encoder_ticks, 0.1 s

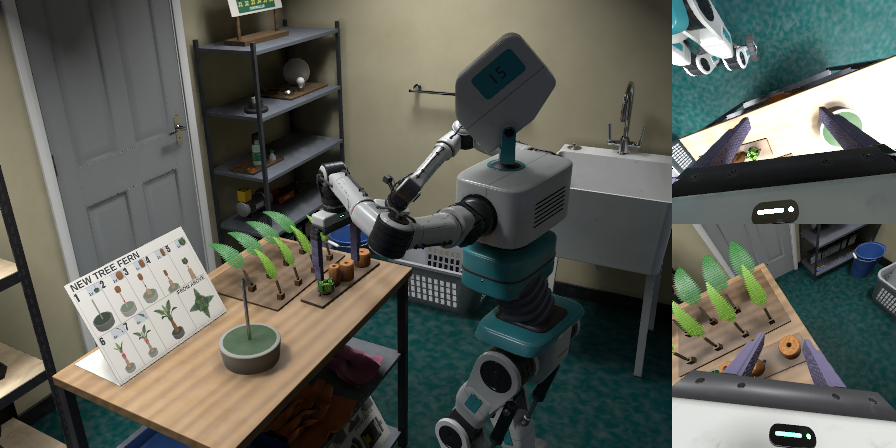R joints 105 2 -113 98 57 -73 -49, 547 41 150, 68 -1 -73, -30 -91 -28, 71. L joints 24 106 -8 119 112 -98 26, 309 428 259, 0 0 -100, 0 100 0, 128. Torso joints 360. Base. Camera -768 1511 1069, 64 -65 -41, -72 -69 -4
3239,2070,761,3163,2698,1213,1494,71,2325,3258,1961,3398,3318,938,2339,128,360,0,0,2048

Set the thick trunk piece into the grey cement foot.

3228,2039,677,3140,2619,1257,1376,71,2324,3258,1961,3398,3318,938,2340,128,361,0,0,2048
